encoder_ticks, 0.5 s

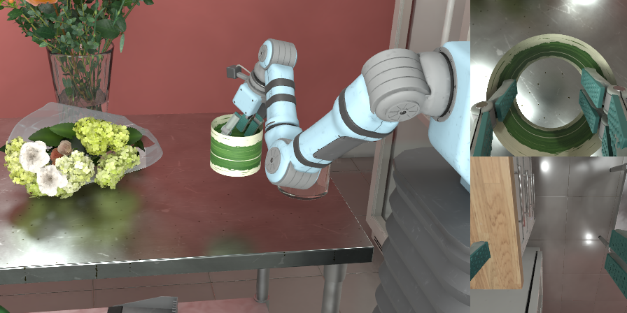R joints 68 21 46 9 -115 -16, 521 -387 227, 0 0 -100, 0 100 0, 120. L joints 33 21 100 5 -110 -144, 490 374 180, 37 27 -89, 65 -76 4, 71. Torso joints 489. Camera -1038 674 869, 89 -18 -43, -17 -98 5
2820,2292,2573,2147,739,1863,120,2421,2285,3191,2104,791,411,71,489

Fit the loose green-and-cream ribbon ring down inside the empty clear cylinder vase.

2820,2293,2572,2148,739,1863,120,2540,2086,3100,1979,800,218,76,489
